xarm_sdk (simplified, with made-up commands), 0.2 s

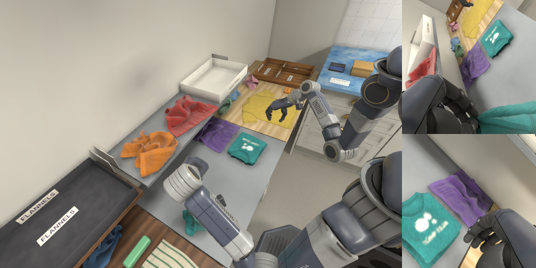R 402 -379 233, 1 0 -100, 99 17 0, 40, tips 15 19 124, 21 74 125, 4 74 125, -13 75 122, -28 77 109. L 510 229 384, 37 3 -93, -7 100 0, 0, tips 15 -44 122, 21 -57 125, 4 -54 124, -13 -51 122, -27 -53 109. Base. Camera 250 497 978, 43 -56 -71, -84 -54 -8
right.set_servo_cartesian([402.4, -379.1, 233.3, 179.8, 0.3, 99.9])
right.set_gripper_position(357)
right.move_thumb(15.2, 19.2, 124.3)
right.move_index(20.8, 74.4, 125.3)
right.move_middle(4.0, 74.4, 125.5)
right.move_ring(-12.7, 74.9, 121.8)
right.move_little(-27.5, 76.8, 109.0)
left.set_servo_cartesian([510.4, 229.2, 384.3, 179.9, 21.7, -176.0])
left.set_gripper_position(0)
left.move_thumb(15.1, -43.8, 121.5)
left.move_index(21.1, -56.8, 125.0)
left.move_middle(3.8, -54.2, 123.7)
left.move_ring(-12.8, -51.5, 122.1)
left.move_little(-27.4, -53.5, 109.0)
base.move(0.0, 0.0, 0.0)

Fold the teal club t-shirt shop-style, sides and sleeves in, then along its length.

right.set_servo_cartesian([402.4, -379.0, 233.3, 179.7, 0.3, 99.9])
right.set_gripper_position(356)
right.move_thumb(15.4, 18.9, 124.3)
right.move_index(20.7, 74.5, 125.3)
right.move_middle(4.0, 73.6, 125.5)
right.move_ring(-12.7, 75.6, 121.7)
right.move_little(-27.5, 76.7, 109.0)
left.set_servo_cartesian([510.8, 212.1, 360.5, 180.0, 20.5, -176.0])
left.move_thumb(16.8, -51.7, 118.3)
left.move_index(20.4, -48.0, 121.7)
left.move_middle(4.0, -53.6, 123.1)
left.move_ring(-12.8, -51.3, 122.0)
left.move_little(-27.3, -53.4, 109.0)
base.move(0.0, -0.1, 0.0)
